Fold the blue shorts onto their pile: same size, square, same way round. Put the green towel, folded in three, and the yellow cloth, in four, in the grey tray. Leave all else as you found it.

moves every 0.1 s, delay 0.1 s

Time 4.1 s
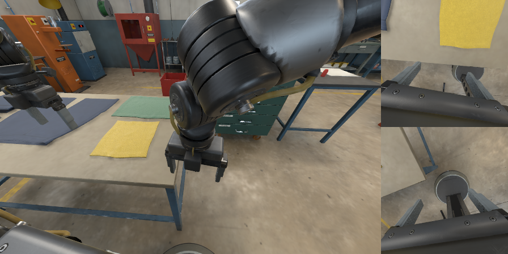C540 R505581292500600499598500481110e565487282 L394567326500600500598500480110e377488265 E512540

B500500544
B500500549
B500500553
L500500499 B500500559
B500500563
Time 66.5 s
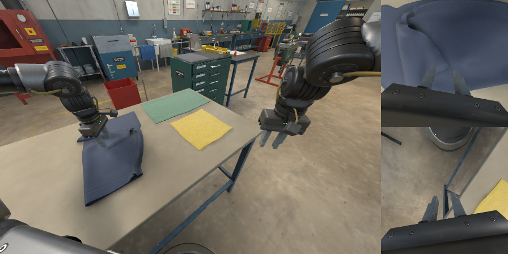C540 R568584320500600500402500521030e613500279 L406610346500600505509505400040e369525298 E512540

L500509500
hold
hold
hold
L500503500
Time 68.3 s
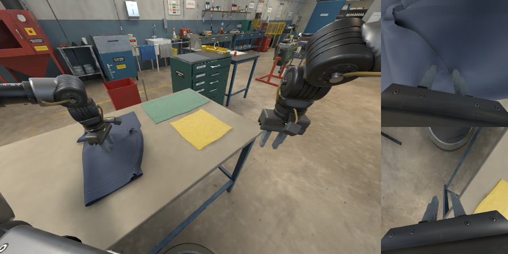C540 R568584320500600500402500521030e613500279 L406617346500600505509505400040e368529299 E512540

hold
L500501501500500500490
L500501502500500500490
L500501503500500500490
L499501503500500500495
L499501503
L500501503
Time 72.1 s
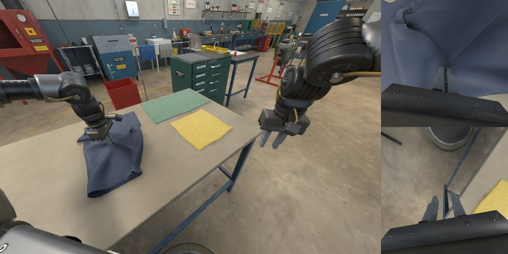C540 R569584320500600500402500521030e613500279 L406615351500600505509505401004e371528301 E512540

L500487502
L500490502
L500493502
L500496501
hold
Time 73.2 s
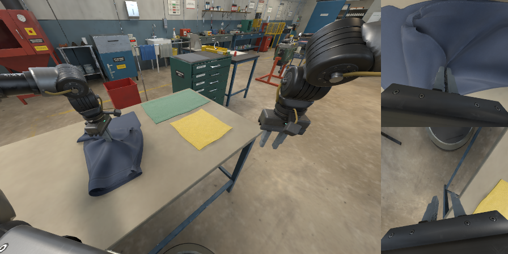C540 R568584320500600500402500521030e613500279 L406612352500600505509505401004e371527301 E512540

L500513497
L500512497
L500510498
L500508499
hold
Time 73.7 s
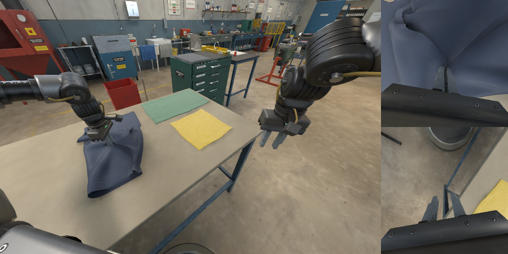C540 R568584320500600500402500521030e613500279 L406617351500600505509505401004e370530302 E512540

L500502500
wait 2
L500501500
L500501499500500500511
hold
L500501498
L500501498
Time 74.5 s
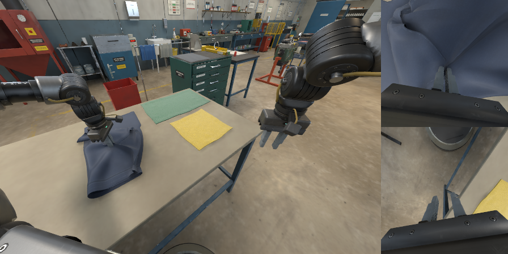C540 R568584320500600500402500521030e613500279 L406617350500600505509505401015e370530301 E512540

L500501498
L500501498
L500501498
hold
hold
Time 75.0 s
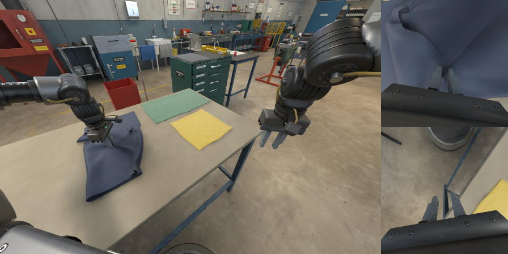C540 R568584320500600500402500521030e613500279 L406617350500600505509505401015e370530301 E512540

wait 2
L500501498500500500514
L500501497
L500501496
L500501497
L500501497
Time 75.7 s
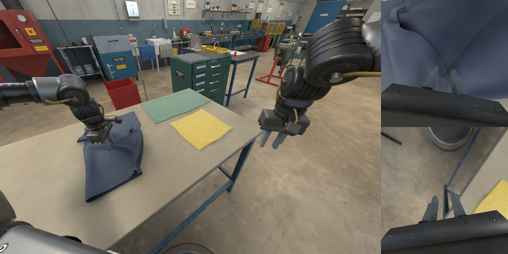C540 R568584320500600500402500521030e613500279 L406617349500600506509506401029e369530300 E512540

L500501496
hold
hold
hold
L500501498499500500515
L500501497
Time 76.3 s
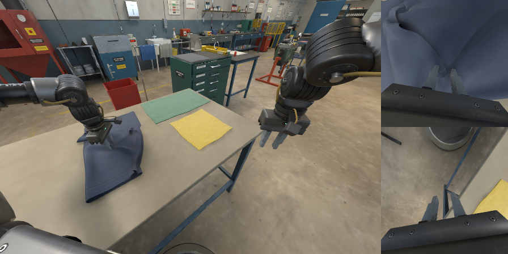C540 R568584320500600500402500521030e613500279 L406617348500600506509506401029e369530300 E512540

L500501497
L500501497
L500501497
L500501497
L500501496
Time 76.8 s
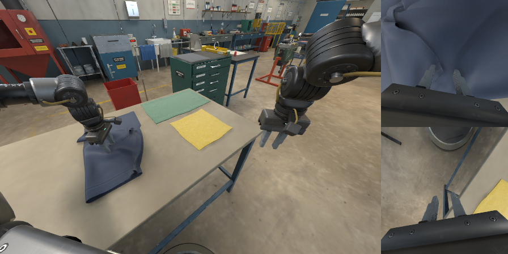C540 R568584320500600500402500521030e613500279 L406617346500600505509505401044e368530299 E512540

hold
hold
hold
L500500499496500500500
L500498499491500499500
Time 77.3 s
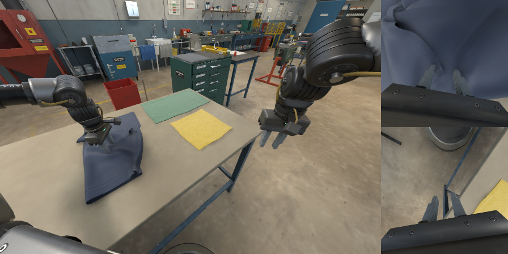C540 R568584320500600500402500521030e613500279 L406617346500600505509505401044e368530299 E512540

L501497500489500499500
L501497501489500499500
L501498501493500500500
L500499500497500500500
hold
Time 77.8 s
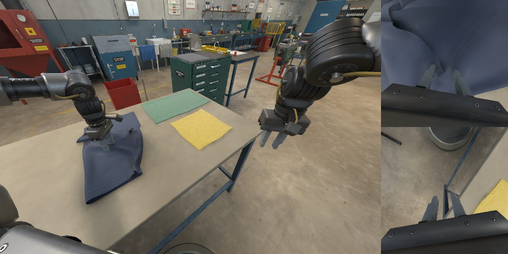C540 R568584320500600500402500521030e613500279 L406616346501599490509490401044e374528305 E512540

hold
hold
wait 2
L500500501500500500484
L500501502
L500501503
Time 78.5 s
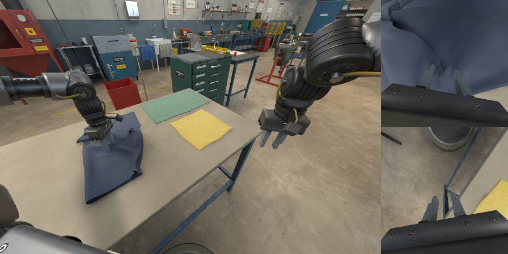C540 R568584320500600500402500521030e613500279 L406616346501599490509490401038e374528305 E512540

L500501503
L500500503
L500500503
hold
hold
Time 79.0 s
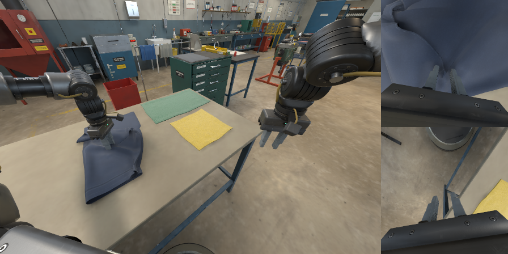C540 R568584320500600500402500521030e613500279 L406616348501599490509490401028e375528306 E512540

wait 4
L499500501500500500490
L499500502500500500490
L500500503500500500490
L500500503500500500492
L500500503
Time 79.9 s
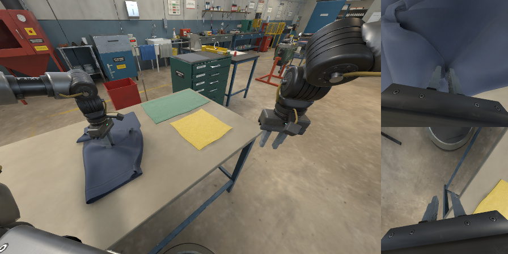C540 R569584320500600500402500521030e613500279 L406616348501599490509490401018e375528306 E512540

L500500502
hold
L500500501
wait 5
L500500501500500500493
L500500503500500500493
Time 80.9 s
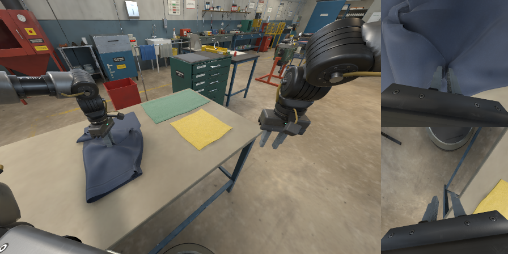C540 R568584320500600500402500521030e613500279 L406616349501599490509490401014e376528307 E512540

L500499503500500500493
L500499503
hold
hold
hold
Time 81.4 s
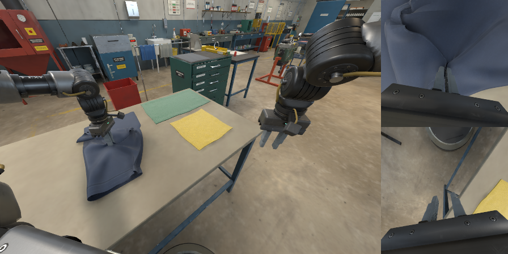C540 R568584320500600500402500521030e613500279 L406616351501599490509490401005e376528307 E512540

hold
hold
L500500499500500500512
L500500498
L500500497
L500499496
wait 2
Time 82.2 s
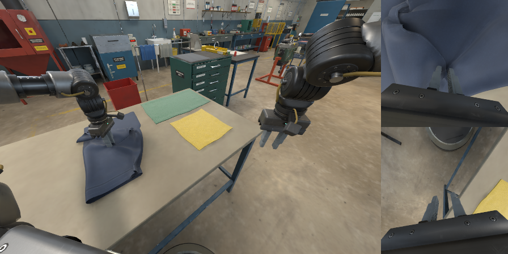C540 R569584320500600500402500521030e613500279 L406616349501599490509490401017e376528306 E512540

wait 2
L500498500
L500495500
L500492500e502494499
L500492500e502493498
hold
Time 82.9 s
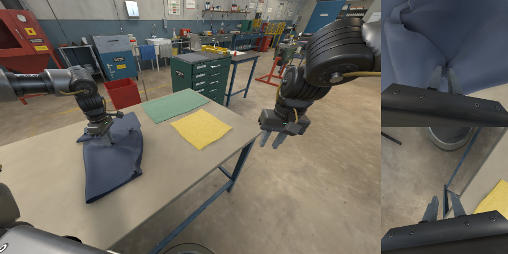C540 R569584320500600500402500521030e613500279 L406614349501599490509490401017e376527306 E512540

hold
hold
hold
L500499501500500500483
L500499502
L500499502
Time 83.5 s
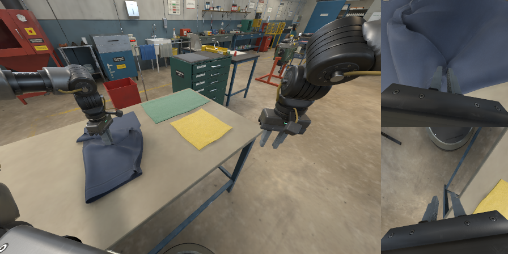C540 R568584320500600500402500521030e613500279 L406612350501599490509490401003e376525306 E512540

L500500503
L500499503
hold
L500500501
hold
hold
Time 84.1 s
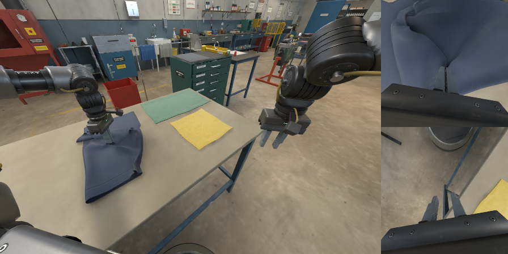C540 R568584320500600500402500521030e613500279 L406612351501599490509490401003e377525307 E512540

hold
L500497501
L500495502
L500492503
L500490504
L500489505
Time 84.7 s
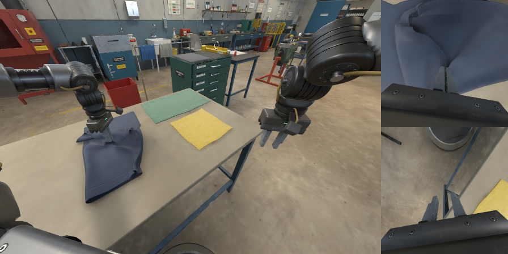C540 R569584320500600500402500521030e613500278 L406610352501599490509490401003e378524307 E512540

L500488505
L500489504
L500489504
L500491503
L499493503
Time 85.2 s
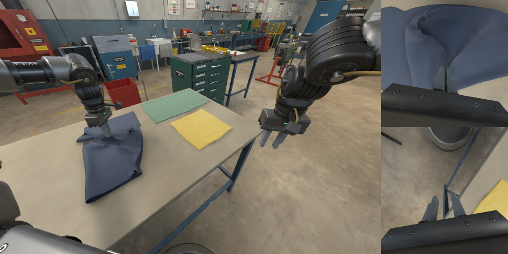C540 R568584320500600500402500521030e613500278 L406604354501599490509490401003e380521307 E512540

hold
hold
hold
L500495504502501500500
L500489508504501500500
L500483514506501501500
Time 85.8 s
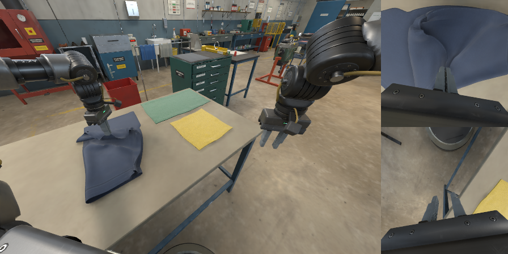C540 R569584320500600500402500521030e613500278 L405602356501600491508491401003e380520307 E512540

L499479518508501501500
L498476521509501501500
L498475521510501501500
L499475520510502501500e502487495
L499476521510502500500e503487495
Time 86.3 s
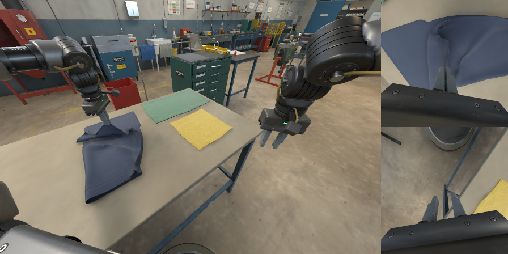C540 R568584320500600500402500521030e613499279 L405592365499600505506505400003e381515305 E512540

L500480523509501500500
L501485527509501500500
L502490530509502501500
L502493531509502501500
L502493532509502500500
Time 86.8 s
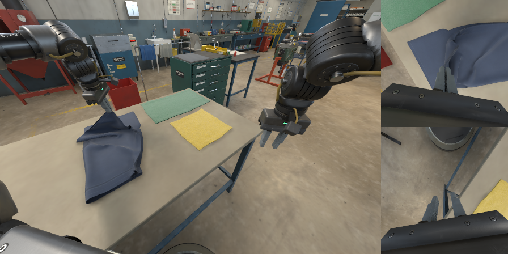C540 R568584320500600500402500521030e613500279 L405584378499598520503520402003e385513307 E512540

L503494531509501500500
L502501529507501500500
L500509527506501500500
L499515526504501500500e506516514
L499518524503501500500e506520515
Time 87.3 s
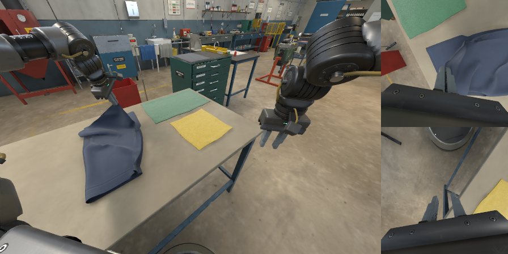C540 R568584320500600500402500521030e613500279 L405584393500595532501532405002e389516312 E512540

L499520524503500500500e507522516
L499520524503500500500e508520515
L499519523503501500500e509519515
L499519523503501500500e510519514
L499520522503500500500e511518513
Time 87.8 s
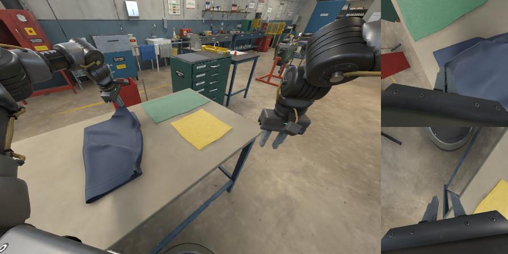C540 R568584320500600500402500521030e613500279 L405594404500593536500536407002e393527320 E512540

L500522521503500500500e512517513
L500523519e513519513
L500523518502500500500e513518512
L500524518502500500500
L500524518502500500500
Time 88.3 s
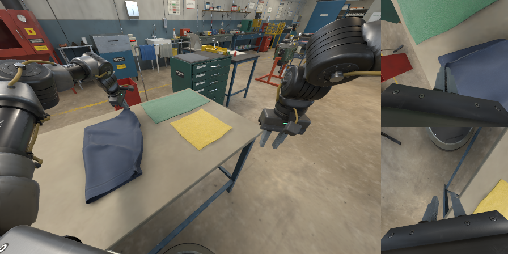C540 R569584320500600500402500521030e613500279 L405605414500592539500539408002e400536327 E512540

L500519515502500500500
L500514511
L500507505
hold
L500499501501500500500
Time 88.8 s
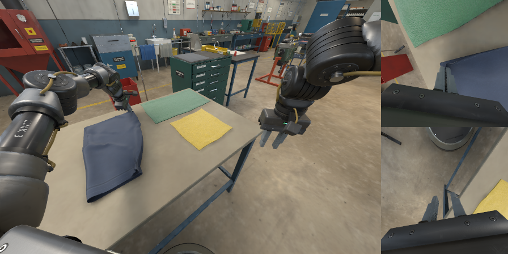C540 R568584320500600500402500521030e613500278 L405613420500592540500540408002e405541330 E512540

hold
hold
hold
L500501500500500500528
L500503501
hold
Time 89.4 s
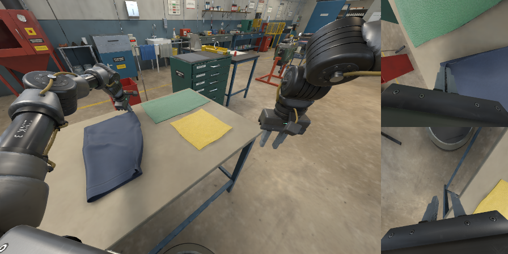C540 R568584320500600500402500521030e613500279 L405613420500591541500541409013e405542330 E512540

L500502501
hold
hold
hold
R501500499500504501516 L500500511503500500500
R501500498500508502500 L500497520505500500500
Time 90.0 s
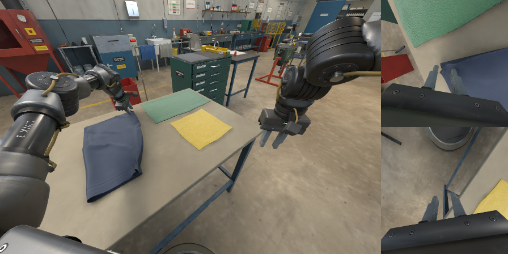C540 R569584320500600500402500521030e614500278 L405614421500591541500541409030e406543330 E512540

R502500498499513503500 L501483516505500500500
R503500497499516504500 L503467503504500500500
R503499495499519505500 L511464484501501499500
R502499494499520505500 L521472468497503498500
R502500496499520505500 L529482459495504497500
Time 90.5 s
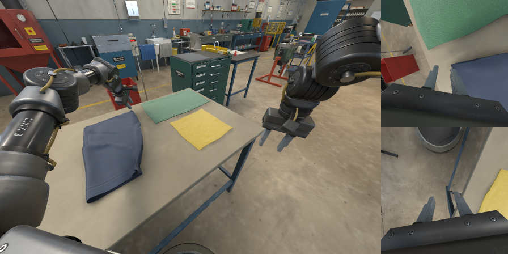C540 R570584319493600499411494545046e620503276 L407603422502589546499546411030e402535327 E512540

R503501497499520505500 L534488457494504496500e473481481
R503500497499520505500 L535491456493504496500
R503499496499520505500 L536490454493505495500
R503499496499520504500 L536490453493505495500
R503500497499520504500e512505491 L536490453493505495500
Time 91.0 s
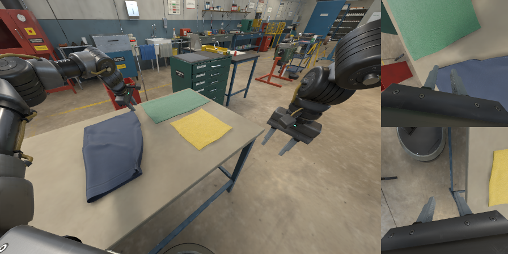C540 R571584317485599501433489573046e627507273 L424597401511592537495538407030e390528319 E512540

R502500497499520505500 L536490454493505496500
R503500497499520505500 L536490454493504496500
R503500497499520505500 L536490454493504496500e496491494
R503500497499520505500 L536490454492505495500e498490495
R503500497499519505500 L536490455492505495500e501487495
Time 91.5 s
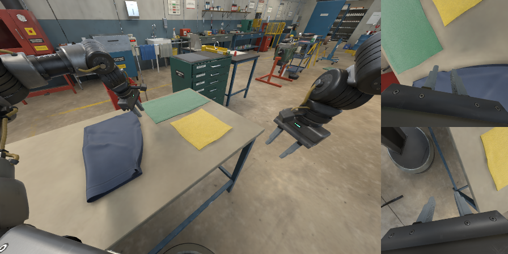C540 R572584316479598505460487591046e632510269 L440592380518594527491529405030e387525316 E512540

R503499497499519505500 L536491454493505496500e503485495
R503499497499520505500 L536490454493505496500e503487496
R503499497500520505500 L536489453493505496500e504490498
R503500497499520504500 L536489453492504495500e505493500
R503500497499520504500 L535490455493504495500e505493500
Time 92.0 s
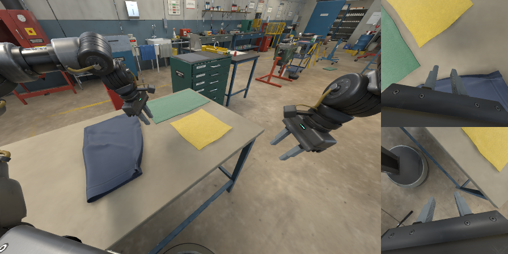C540 R574583314473596513498486599046e639514263 L460586356527595514484519403030e389519313 E512540

R503500498499516504500 L529492463494504496500
R502499498500512503500 L522494472495503497500
L513497484
R500500500500502501500
L500500499499501500500
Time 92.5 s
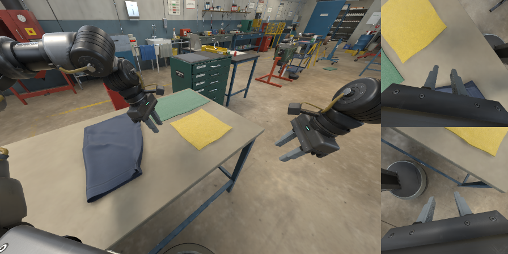C540 R575583313472594518520487597046e642515261 L471583342532594506481513403030e391517314 E512540

hold
L500500500
hold
E493503
E475511
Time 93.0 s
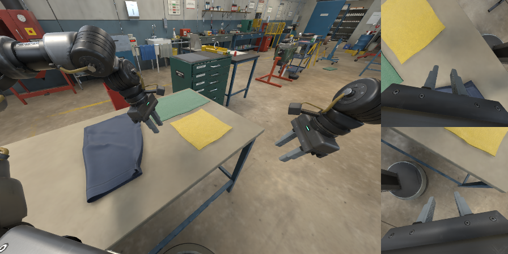C540 R575583314472594518519488597046e642516261 L471583342532594505480512403030e391517314 E512540

E455519
E450521
E463515
hold
hold
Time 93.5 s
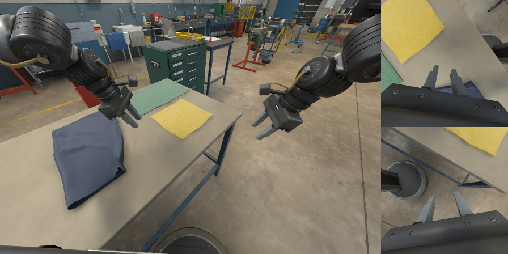C545 R557581326469594512500488599046e632514287 L449581334531594511499512401030e376515292 E501545

hold
hold
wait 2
B500500501
B500500506
B500500516
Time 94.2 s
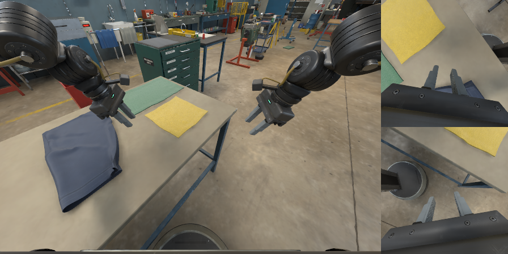C545 R555581327469594511499488599046e631513290 L447581334531594512501512401030e375515290 E500545

B500500528
B500500540
R498499500 L498500499 B500500549
B500500557
R499500500 B500500564
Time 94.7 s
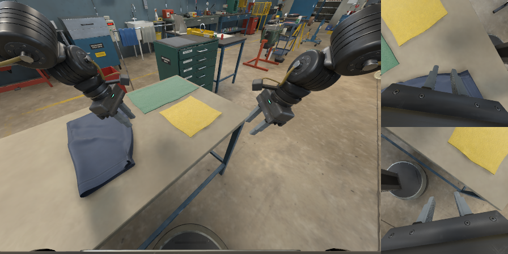C545 R555581327469594511499488599046e631513290 L447581333531594512501512401030e375515289 E500545

R499500500 L499500500500499500500 B500500570
B500500577
B500500579
L499500499 B500500580
B500500581
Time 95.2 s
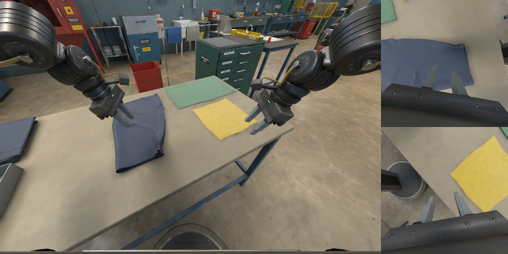C545 R555581327469594511499488599046e631513290 L447581333531594512502512401030e375515289 E500545

B500500579
B500500576
B500500572
B500500566
B500500558
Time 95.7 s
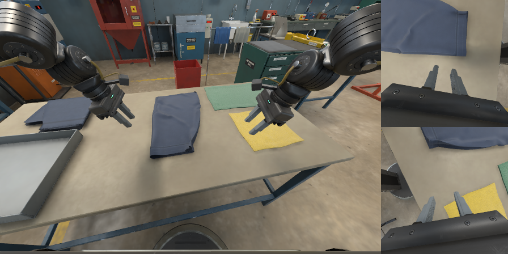C545 R555581327469594511499488599046e631513290 L447581333531594512502512401030e375515289 E500545

B500500549
L502499500 B500500541
R501500500 B500500529
B500500518
R502500499 L501500500
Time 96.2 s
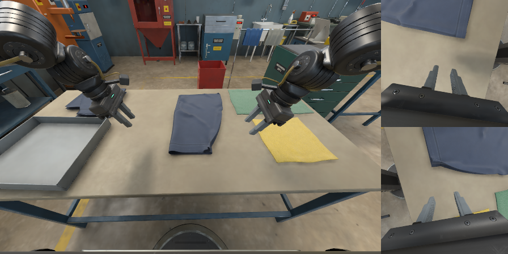C545 R555581327469594511499488599046e631513290 L447581333531594512502512401030e375515289 E500545

R502500499 L502500500500501500500
hold
hold
hold
L499500500
